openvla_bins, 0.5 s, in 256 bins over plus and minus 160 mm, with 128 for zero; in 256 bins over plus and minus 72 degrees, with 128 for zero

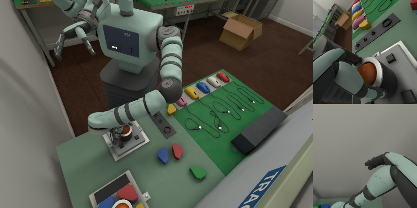R -256 -160 459, 22 97 -7, -94 19 -27, 81, tips 13 -10 103, 18 89 104, 3 90 105. L -160 132 722, -9 62 78, -61 58 -54, 70, tips 20 0 104, 16 -86 105, 3 -79 105. Base. Camera 742, 9 -62 -78

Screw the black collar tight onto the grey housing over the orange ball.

129 129 128 128 128 128 255 128 128 128 128 128 128 128 128 128 128 129 128 124 153 160 159 124 128 128 129 128 128 129 129 128 128 128 128
